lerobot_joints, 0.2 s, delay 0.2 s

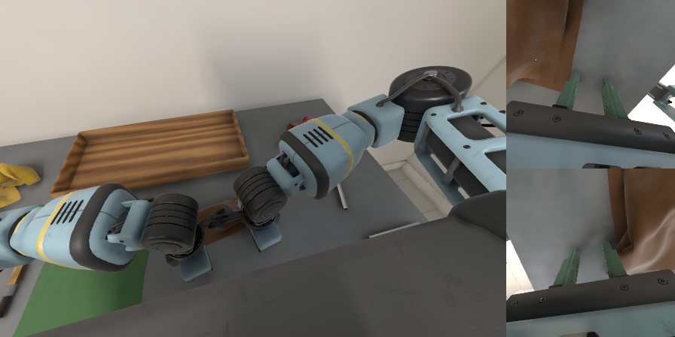R joints 110 24 -110 127 77 -74 4, 316 -69 16, 0 1 -100, 98 20 0, 37. L joints 90 27 -91 130 69 -94 24, 297 70 17, -1 0 -100, -98 -20 1, 36. Torso joints 451. Base. Head -14 52. Camera 161 -19 499, 60 -15 -78, -25 -97 0
{"right_j1.pos": 110.5, "right_j2.pos": 24.1, "right_j3.pos": -109.8, "right_j4.pos": 127.1, "right_j5.pos": 77.2, "right_j6.pos": -74.1, "right_j7.pos": 3.5, "right_grip.pos": 33, "left_j1.pos": 89.8, "left_j2.pos": 26.9, "left_j3.pos": -90.7, "left_j4.pos": 130.0, "left_j5.pos": 69.2, "left_j6.pos": -94.2, "left_j7.pos": 23.9, "left_grip.pos": 33, "t1.pos": 450.7, "forward.pos": 0.0, "left.pos": 0.0, "turn_left.pos": 0.0, "pan.pos": -14.3, "tilt.pos": 51.6}

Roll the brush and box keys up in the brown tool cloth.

{"right_j1.pos": 110.5, "right_j2.pos": 24.0, "right_j3.pos": -109.7, "right_j4.pos": 126.7, "right_j5.pos": 77.4, "right_j6.pos": -74.1, "right_j7.pos": 3.1, "right_grip.pos": 33, "left_j1.pos": 89.8, "left_j2.pos": 27.1, "left_j3.pos": -90.6, "left_j4.pos": 129.9, "left_j5.pos": 69.1, "left_j6.pos": -94.0, "left_j7.pos": 23.6, "left_grip.pos": 33, "t1.pos": 450.9, "forward.pos": -0.2, "left.pos": -0.1, "turn_left.pos": 0.0, "pan.pos": -14.3, "tilt.pos": 51.6}
